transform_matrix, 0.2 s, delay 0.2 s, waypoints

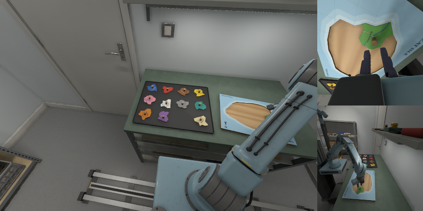R 471 -419 63, 0 -1 -100, -89 -45 1, 22. Base. Camera 14 193 637, 61 8 -79, 13 -99 0
matrix: 0.452 -0.892 -0.003 0.471 -0.892 -0.452 -0.007 -0.419 0.005 0.006 -1.000 0.063; gripper: 0.022
base: 0.000 0.000 0.000

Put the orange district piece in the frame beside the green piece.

matrix: 0.448 -0.894 0.005 0.464 -0.894 -0.448 -0.005 -0.323 0.007 -0.002 -1.000 0.084
